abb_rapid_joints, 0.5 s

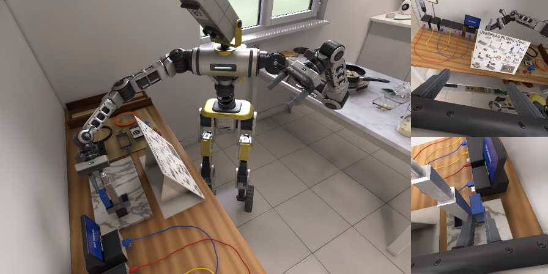R joints 68 51 -76 47 -61 51 -60, 629 -394 164, 53 43 -74, 63 -77 1, 19. L joints 23 62 26 131 -66 92 -2, 326 237 446, 40 -70 -59, -84 -54 8, 110. Torso joints 475. Base. Camera 1063 149 849, -75 -20 -64, -21 98 -5
T_ROB_R: MoveAbsJ [68.2,50.9,-75.8,47.5,-61.5,51.1,-60.3], vmax, fine, tool0;
T_ROB_R: g_MoveTo 18.9;
T_ROB_L: MoveAbsJ [22.9,61.7,25.7,131.1,-66.2,91.8,-2.1], vmax, fine, tool0;
T_ROB_L: g_MoveTo 110.0;
Set_torso [474.6];
Set_base [0.0,0.0,0.0];

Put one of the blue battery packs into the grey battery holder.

T_ROB_R: MoveAbsJ [64.8,48.0,-74.2,42.6,-59.4,50.0,-65.1], vmax, fine, tool0;
T_ROB_R: g_MoveTo 0.1;
T_ROB_L: MoveAbsJ [22.9,61.7,25.8,131.1,-66.2,91.8,-2.1], vmax, fine, tool0;
